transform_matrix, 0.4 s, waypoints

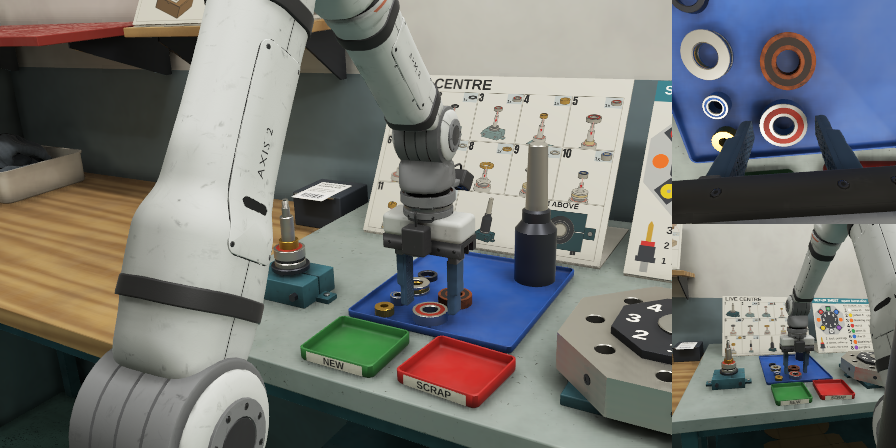R 543 64 33, 0 0 -100, 5 -100 0, 58. Base. Camera -218 -379 446, 75 58 -32, 60 -80 -6
matrix: 0.999 0.054 -0.002 0.543 0.054 -0.999 -0.004 0.064 -0.002 0.003 -1.000 0.033; gripper: 0.058
base: 0.000 0.000 0.000

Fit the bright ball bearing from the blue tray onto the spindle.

matrix: 0.999 0.054 -0.002 0.543 0.054 -0.999 -0.003 0.064 -0.002 0.003 -1.000 0.019
